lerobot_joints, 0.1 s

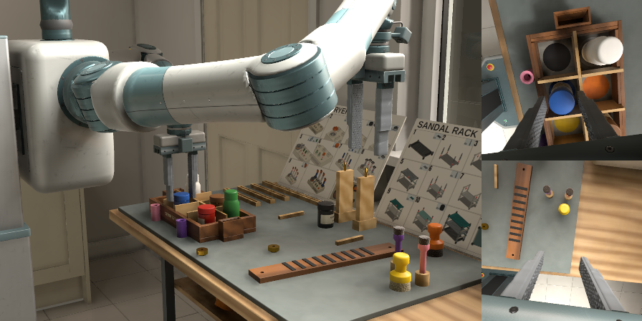R joints 111 78 -87 110 -77 110 -142, 464 -499 312, 0 0 -100, -5 -100 0, 62. L joints 93 36 -106 139 -100 79 14, 391 138 84, 0 0 -100, 100 0 0, 54. Torso joints 680. Base. Camera -323 -1366 541, 50 84 -22, 86 -52 -1
{"right_j1.pos": 110.7, "right_j2.pos": 77.7, "right_j3.pos": -86.9, "right_j4.pos": 110.3, "right_j5.pos": -77.3, "right_j6.pos": 110.0, "right_j7.pos": -142.4, "right_grip.pos": 48, "left_j1.pos": 92.8, "left_j2.pos": 36.2, "left_j3.pos": -106.2, "left_j4.pos": 139.2, "left_j5.pos": -99.6, "left_j6.pos": 78.7, "left_j7.pos": 13.5, "left_grip.pos": 42, "t1.pos": 679.8, "forward.pos": 0.0, "left.pos": 0.0, "turn_left.pos": 0.0}

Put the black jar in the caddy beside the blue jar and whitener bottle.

{"right_j1.pos": 109.5, "right_j2.pos": 74.5, "right_j3.pos": -87.0, "right_j4.pos": 110.7, "right_j5.pos": -77.0, "right_j6.pos": 108.3, "right_j7.pos": -138.9, "right_grip.pos": 48, "left_j1.pos": 95.1, "left_j2.pos": 37.2, "left_j3.pos": -104.7, "left_j4.pos": 140.0, "left_j5.pos": -96.3, "left_j6.pos": 79.3, "left_j7.pos": 12.8, "left_grip.pos": 42, "t1.pos": 679.8, "forward.pos": 0.0, "left.pos": -0.1, "turn_left.pos": 0.0}
